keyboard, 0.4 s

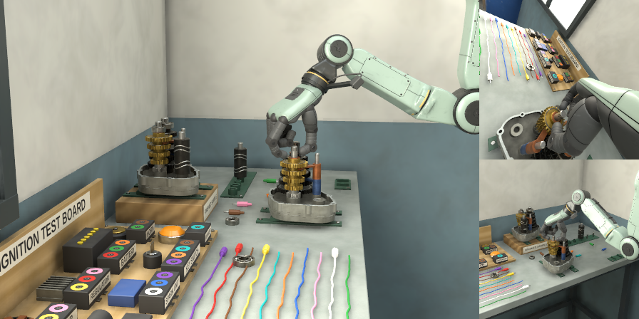R 117 311 1490, -2 100 3, -86 0 -51, 17, tips 22 31 129, 23 81 131, 8 52 89, -14 49 79. Base. Camera 457, 0 21 98, 100 0 0

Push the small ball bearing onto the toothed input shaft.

> r12 x1 index 0 1 -1
